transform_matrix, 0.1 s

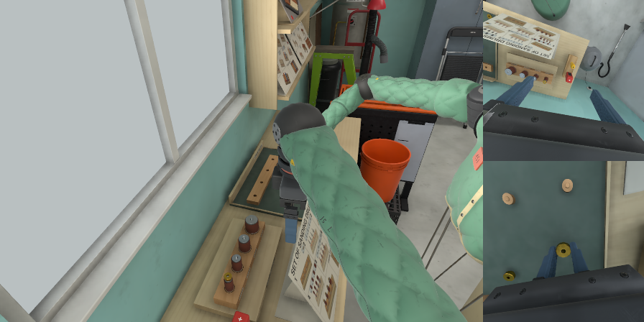R 697 -307 56, 0 0 -100, 6 100 0, 26. L 619 316 584, 0 0 -100, 0 100 0, 110. Base. Camera 581 770 1058, 25 -77 -59, -96 -26 -6
right matrix: -0.998 0.057 0.002 0.697 0.057 0.998 0.000 -0.307 -0.002 0.000 -1.000 0.056; gripper: 0.026
left matrix: -1.000 -0.001 -0.002 0.619 -0.001 1.000 0.002 0.316 0.002 0.002 -1.000 0.584; gripper: 0.110
base: 0.000 0.000 0.000

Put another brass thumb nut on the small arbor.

right matrix: -0.998 0.057 0.000 0.713 0.057 0.998 -0.001 -0.281 0.000 -0.001 -1.000 0.094; gripper: 0.000
left matrix: -1.000 -0.001 -0.003 0.619 -0.001 1.000 0.000 0.317 0.003 0.000 -1.000 0.584
